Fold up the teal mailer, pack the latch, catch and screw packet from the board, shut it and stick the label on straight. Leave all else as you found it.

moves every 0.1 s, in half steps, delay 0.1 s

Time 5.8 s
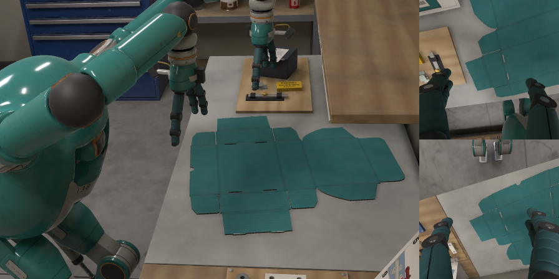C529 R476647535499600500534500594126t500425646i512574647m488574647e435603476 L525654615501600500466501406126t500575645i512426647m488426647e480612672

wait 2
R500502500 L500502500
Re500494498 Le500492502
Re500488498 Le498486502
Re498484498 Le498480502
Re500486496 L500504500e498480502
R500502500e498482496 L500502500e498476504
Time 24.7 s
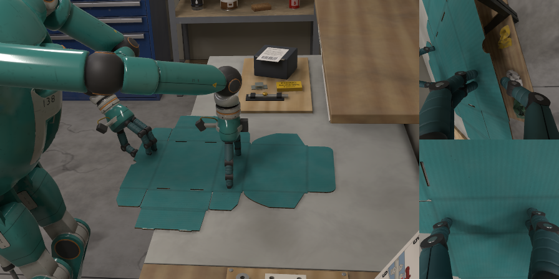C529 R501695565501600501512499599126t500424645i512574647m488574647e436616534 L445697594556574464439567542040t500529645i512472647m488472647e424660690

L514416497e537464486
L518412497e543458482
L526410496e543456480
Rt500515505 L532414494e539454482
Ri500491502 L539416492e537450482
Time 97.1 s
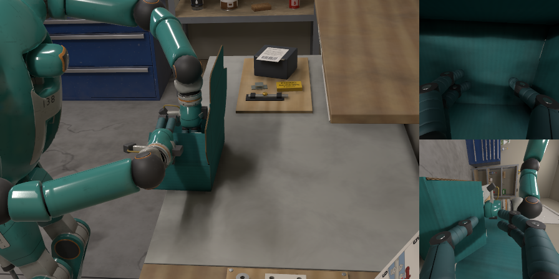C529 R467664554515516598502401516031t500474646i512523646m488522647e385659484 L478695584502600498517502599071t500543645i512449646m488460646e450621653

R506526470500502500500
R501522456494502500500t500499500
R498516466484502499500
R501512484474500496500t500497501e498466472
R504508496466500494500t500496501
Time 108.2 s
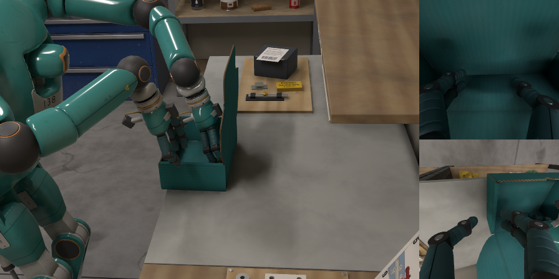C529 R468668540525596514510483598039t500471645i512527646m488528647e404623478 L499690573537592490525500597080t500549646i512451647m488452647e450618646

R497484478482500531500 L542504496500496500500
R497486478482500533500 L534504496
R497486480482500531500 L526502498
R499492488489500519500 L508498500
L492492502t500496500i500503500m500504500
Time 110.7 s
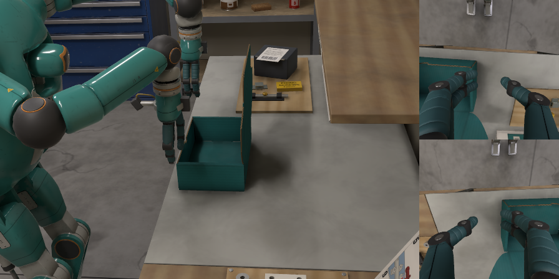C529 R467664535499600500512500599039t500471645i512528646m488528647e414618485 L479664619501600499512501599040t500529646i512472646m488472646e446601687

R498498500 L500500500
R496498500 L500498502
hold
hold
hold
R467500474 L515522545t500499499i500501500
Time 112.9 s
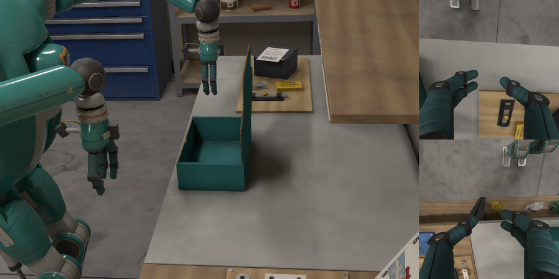C529 R432664507499600500513500599039t500471645i512528646m488528647e374603462 L491680655501600500512500599038t500528646i512473646m488472646e436607706

hold
hold
B503501500
B513506500
B528512500
B541517500
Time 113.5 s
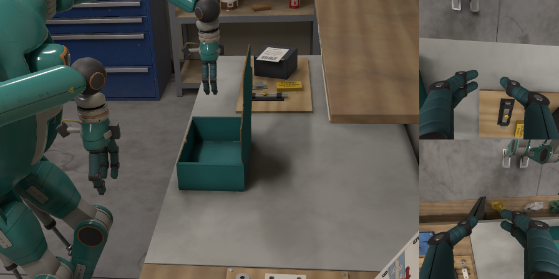C529 R434663508499600500513500599039t500471645i512528646m488528647e379603463 L493679656502600500512500599038t500528646i512473646m488472646e442607707

B550521500
B554522500
B553522499
B547520499
B538516500
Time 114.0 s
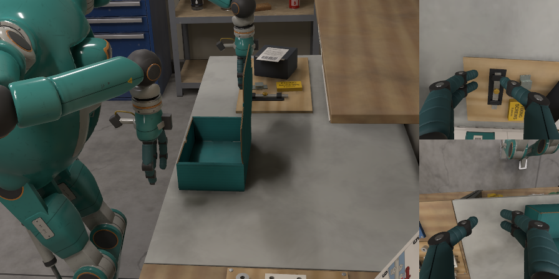C529 R464664516499600500513500599039t500471645i512528646m488528647e408603471 L522680664501600500512500599038t500528646i512473646m488472646e470607715

B526511500
B511505500
hold
hold
hold
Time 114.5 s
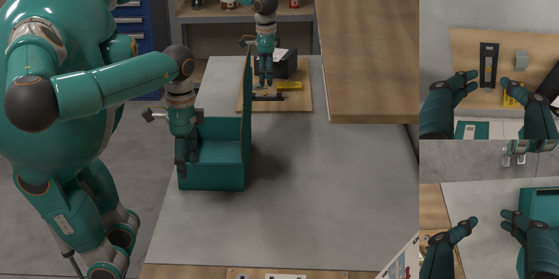C529 R473664518499600500513500599039t500471645i512528646m488528647e415603473 L532680666501600500512500599038t500528646i512473646m488472646e477607717

hold
hold
hold
hold
hold
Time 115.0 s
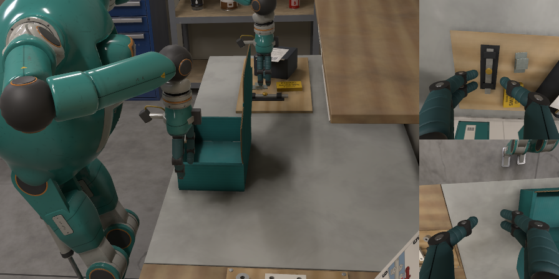C529 R473664518499600500513500599039t500471645i512528646m488528647e415603473 L531680666501600500512500599038t500528646i512473646m488472646e477607717

hold
L502502500
L502502498
hold
hold
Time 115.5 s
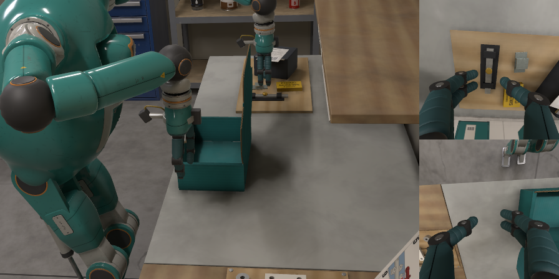C529 R473664518499600500513500599039t500471645i512528646m488528647e415603473 L532680666501600500512500599038t500528646i512473646m488472646e477607717

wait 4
L500500502
hold
hold
hold
L500520500
L500540500
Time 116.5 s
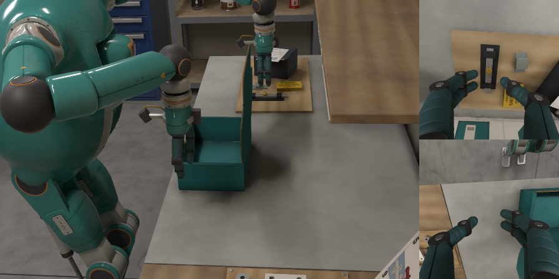C529 R473664518499600500513500599039t500471645i512528646m488528647e415603473 L532680666501600500512500599038t500528646i512473646m488472646e477608717

L500548502
L502542502
L500536500
L500528500
L500516500
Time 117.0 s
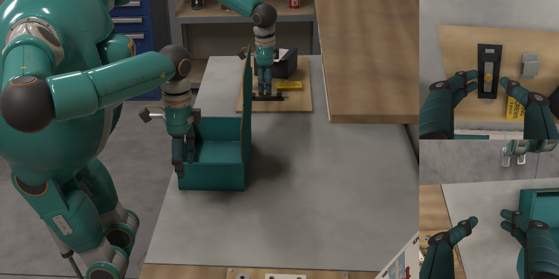C529 R473664518499600500513500599039t500471645i512528646m488528647e415603473 L532691667501600500512500599038t500528646i512473646m488472646e478613716

hold
hold
Lt500496500i500504500m500503500
Lt500495500i500505500m500504500
Lt500495500
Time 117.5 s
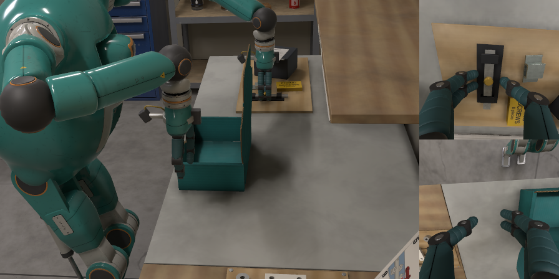C529 R473664518499600500513500599039t500471645i512528646m488528647e415603473 L532693667501600500512500599033t500525646i512475647m488474646e478614716

Lt500495500i500505500m500504500
Lt500495500i500505500m500504500
Lt500495500i500505500m500504500
Lt500495500i500499500m500504501
Lt500495499i500504499m500502500
Lt500486494i500511496m500509497
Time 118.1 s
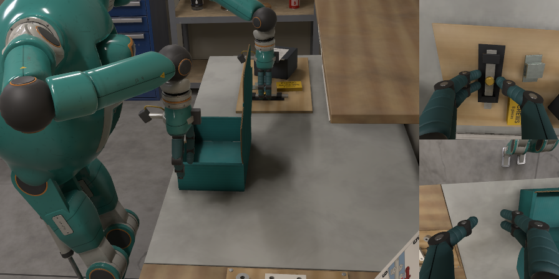C529 R473664518499600500513500599039t500471645i512528646m488528647e415603473 L532692667501600500512500599025t500520646i512478647m488478647e478613716

Lt500478490i500518494m500517494
Lt500475488i500521493m500519493
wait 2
L500488500500502500500
L494474496500504500500
L472460468500518500500
L441456440500536500500
L422456421500546500500e504474496
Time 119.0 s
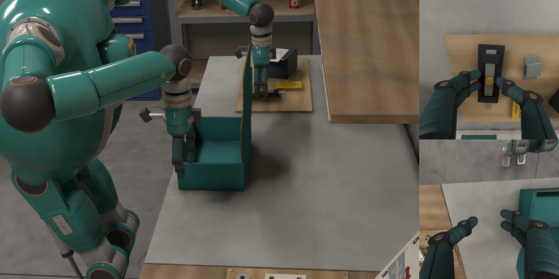C529 R473664518499600500513500599039t500471645i512528646m488528647e415603473 L525686660501600500526500597025t500520646i512478647m488478647e477610716

L419458417500550500500e511476487
L419462411500552500500e518482473
L421464407500552500500e524488461
L428464400500554502500e531492446
L436470396500554502500e538496428
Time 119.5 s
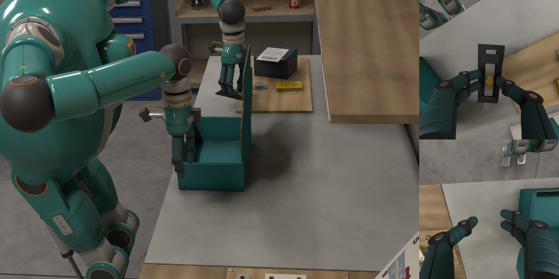C529 R473664518499600500513500599039t500471645i512528646m488528647e415603473 L504676636501600500568499574025t500520646i512478647m488478647e483606708

L449474387498554500500e539498412
L459480383500554502500e538500398
L473482378500554502500e533500386
L483490375500552500500e525502381
L491496373498550500500e515504379
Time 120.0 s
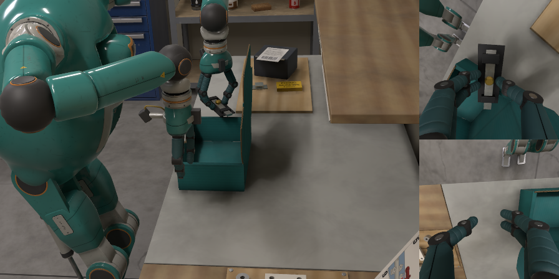C529 R473664518499600500513500599039t500471645i512528646m488528647e415603473 L494671604501600499595500532025t500520646i512478647m488478647e492606679

L497498374498548500500e503504378
L503498374498548500500e493504375
L507504380498546500500e485506381
L505522410498534500500
L505538444498522498500
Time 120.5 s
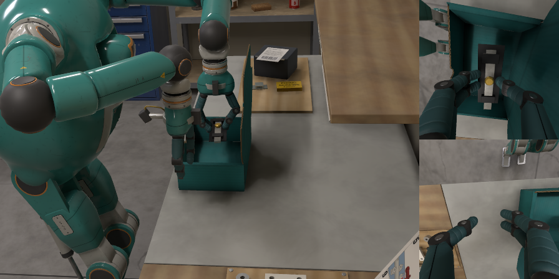C529 R473664518499600500513500599039t500471645i512528646m488528647e415603473 L493673573500600499600500491025t500520646i512478647m488478647e490608648

L505554476
L502564492
L500566500500500500500
L500560500i500520492
L500548502t500482492i500515494m500514495
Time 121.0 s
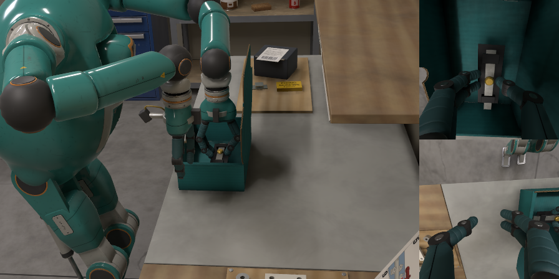C529 R473664518499600500513500599039t500471645i512528646m488528647e415603473 L494689569500600499599500486025t500520646i512478647m488478647e487618644

L498534502t500495497i500506498m500505498
L500516500t500504499i500499499m500499499
Lt500505500i500498500m500498500
Lt500505500i500497500
hold
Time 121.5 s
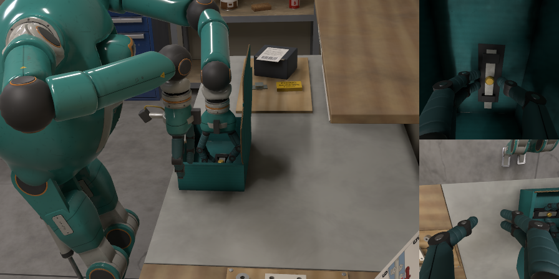C529 R473664518499600500513500599039t500471645i512528646m488528647e415603473 L494694569501600499599499486030t500524645i512477647m488477647e487621643

Lt500501500i500499500
hold
L500496500
L500470500
L500440500e508460506
L500424502e508450506
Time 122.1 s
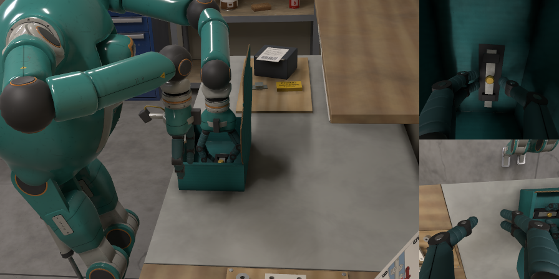C529 R473664518499600500513500599039t500471645i512528646m488528647e415603473 L494690569500600499599499486032t500525645i512476647m488476647e488617644

L500426506t500504500i500496500m500496500
L498442534
L496458566500498500500
L498474596
L501486612500498500500
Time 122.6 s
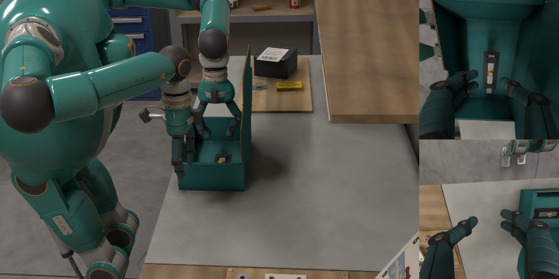C529 R473664518499600500513500599039t500471645i512528646m488528647e415603473 L494674579501600499599499487039t500529645i512472647m488473647e491609658

L507492619500498502500e507486617
L513494619502496502500
L517498619
L521500615502496500500
L527504614500496500500
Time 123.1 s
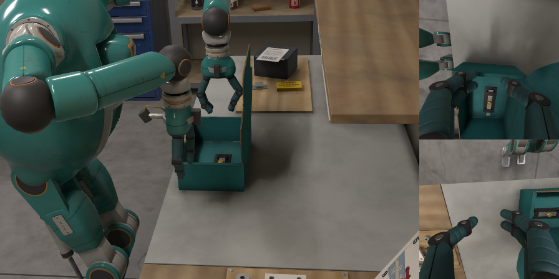C529 R473664518499600500513500599039t500471645i512528646m488528647e415603473 L497672611501600499599499489040t500529645i512472647m488472647e490606689

L531506614
L535508614502498502500
L539508613502496502500e457486584
L544510609500496500500e456486574
L546512609500496498500e456490566
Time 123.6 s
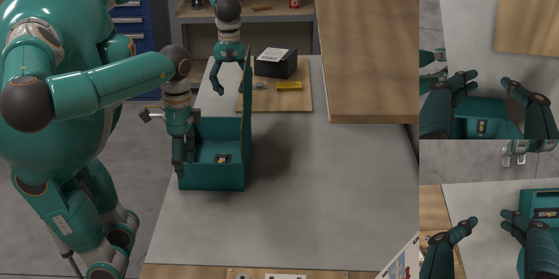C529 R473664518499600500513500599039t500471645i512528646m488528647e415603473 L507674641501600499600499493040t500529645i512472647m488472647e479604714

L548514609500496500500
L550514607500496500500
L552514605502496500500
L554514603502496500500
L556514603500496500500
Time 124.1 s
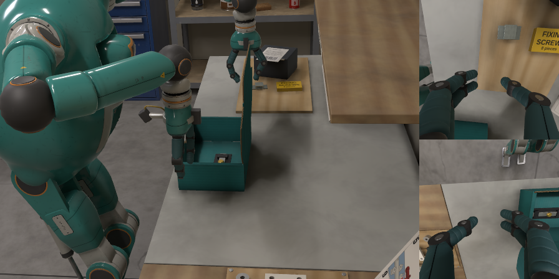C529 R473664518499600500513500599039t500471645i512528646m488528647e415603473 L520678670501600500600499496040t500529645i512472647m488472647e470604726

L550514597500496498500e485500515
L530510562
hold
hold
hold
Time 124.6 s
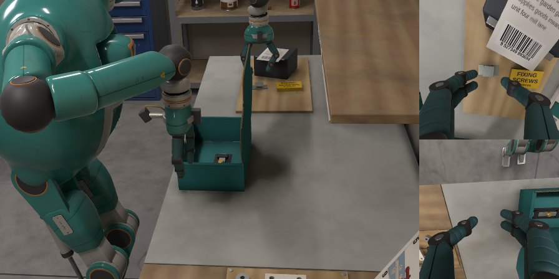C529 R473664518499600500513500599039t500471645i512528646m488528647e415603473 L529680687501600499600499498040t500529645i512472647m488472647e468604728

hold
hold
L500520500
L500540498
L498546498
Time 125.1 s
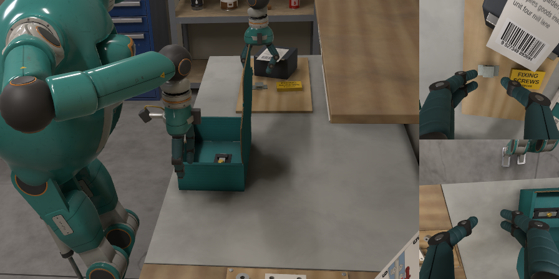C529 R473664518499600500513500599039t500471645i512528646m488528647e415603473 L529684687501600500600499498040t500529645i512472647m488472647e468606727

L500540498
L500534500
L500528500
L500516500
hold
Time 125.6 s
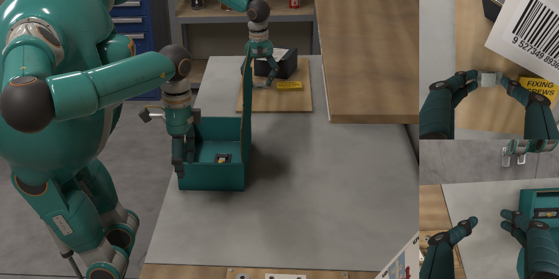C529 R473664518499600500513500599039t500471645i512528646m488528647e415603473 L529692687501600500600499498040t500529645i512472647m488472647e469610726

L500500500
Lt500495500i500505500m500505500
hold
Li500505500m500505500
Lt500495500i500506500m500499500
Lt500497499i500503499m500503499
Lt500492498i500507498m500507498
Lt500486495i500511496m500512497
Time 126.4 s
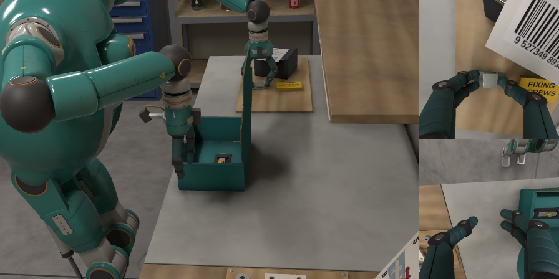C529 R473664518499600500513500599039t500471645i512528646m488528647e415603473 L529692687501600500600499498033t500525645i512475647m488475647e469610727

Lt500484494i500513496m500513496
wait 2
L500488500
L498476494
L484468463
L466472430500502500500e511484489
L457472405500504500500e519486479
L452474395e526492471
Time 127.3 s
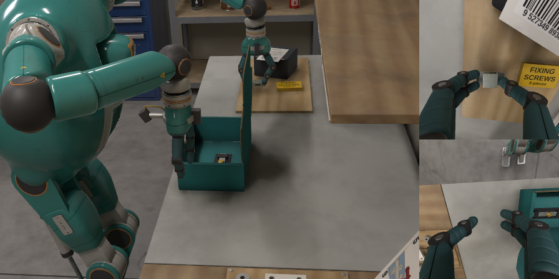C529 R473663518499600500513500599039t500471645i512528646m488528647e415603473 L524686676502600500600498498033t500525645i512475647m488475647e471606725

L450474393500504502500
L450474393500504502500
L452474391500504500500
L452474389500504500500
L454476391500504500500e542498432
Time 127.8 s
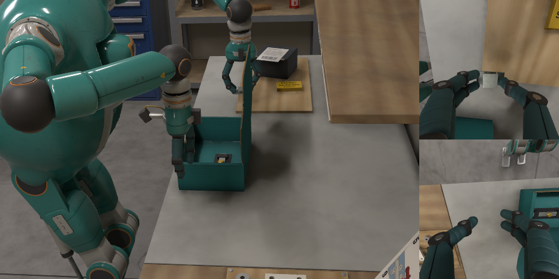C529 R473664518499600500513500599039t500471645i512528646m488528647e415603473 L511679647502600500600498494033t500525645i512475647m488475647e480607713

L454476389498504502500e543496424
L458478389500504502500e539498416
L463478386500504500500e538502404
L471480384498506500500e532500398
L477488382e526504391
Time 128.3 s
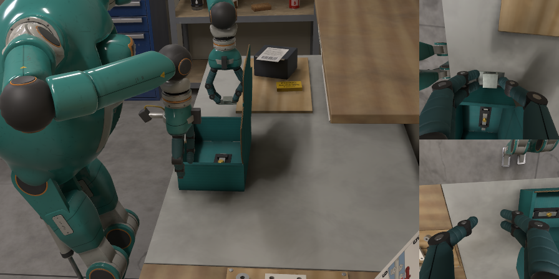C529 R473664518499600500513500599039t500471645i512528646m488528647e415603473 L499673617501600499600499490033t500525645i512475647m488475647e490606688

L489490383500504500500e517502387
L497500388500506500500e509506388
L501522422
L502546462
L503558490
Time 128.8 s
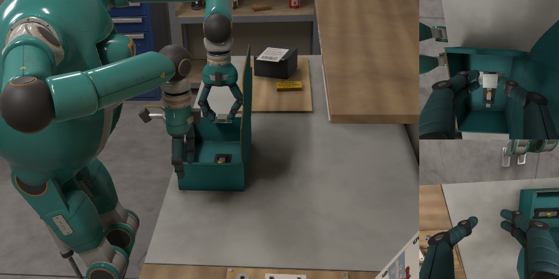C529 R473664518499600500513500599039t500471645i512528646m488528647e415603473 L496675590500600500599500486033t500525645i512475647m488475647e492610665

L500564500
L500564500
L500558500
L500544500t500488496i500510497m500510497
L500532502t500495499i500504499m500504499
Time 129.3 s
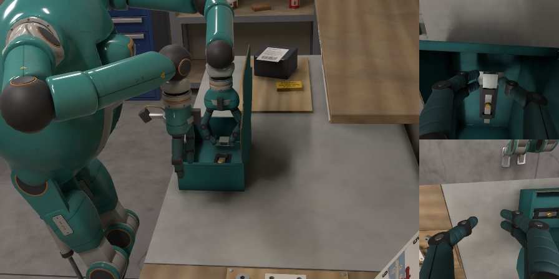C529 R473664518499600500513500599039t500471645i512528646m488528647e415603473 L497691590500600499599500486033t500525645i512475647m488475647e491619664

Lt500501500i500500499m500500499
L500506500m500499500
Li500499500
L500500500i500499500
hold
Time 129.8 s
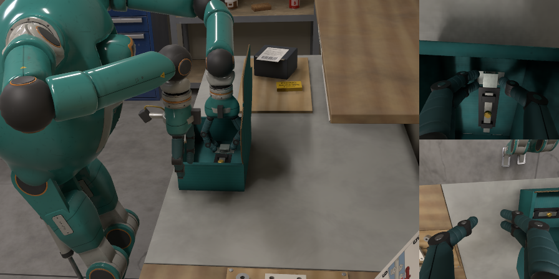C529 R473664518499600500513500599039t500471645i512528646m488528647e415603473 L497694590500600499599500486034t500526646i512475646m488475647e491620664

hold
L500466500
L500434500
L502422500e506448506
L498426506500500500500t500504500i500496500m500496500
L492438536t500513500i500487500m500487500
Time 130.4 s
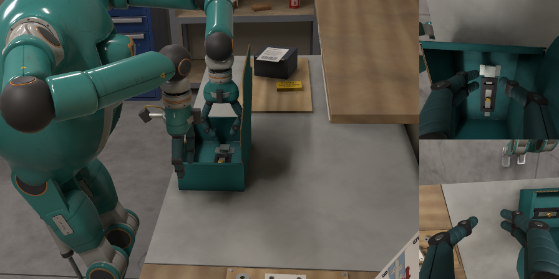C529 R473664518499600500513500599039t500471645i512528646m488528647e415603473 L497679590501600499599499487035t500527646i512474646m488474647e492611666

L486456571500498500500t500521500i500480500m500480500
L490472600t500526500i500474500m500474500
L501484614500498500500
L517494617502498502500
L533502614502496502500
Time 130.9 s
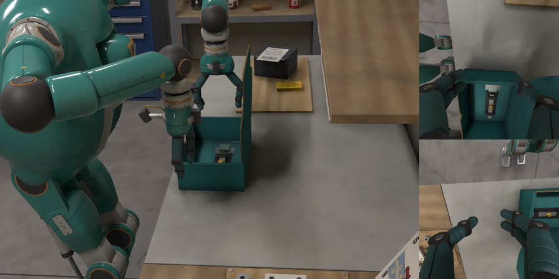C529 R473664518499600500513500599039t500471645i512528646m488528647e415603473 L497672616501600499599499488091t500555646i512447647m488447647e489606691

L548506609e467488592
L558510606500498500500e465488580
L568512598500496500500
L575514595
L579514591
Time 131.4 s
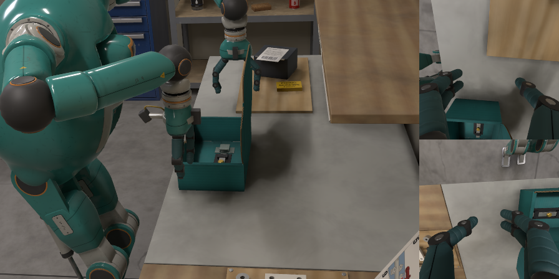C529 R473664518499600500513500599039t500471645i512528646m488528647e415603473 L513674644501600499600499491093t500556646i512446647m488445647e481605712

L583514587500498500500
L585512585502496500500
L587512585
L585512583500498498500e502506494
L587512581500498498500e509506484
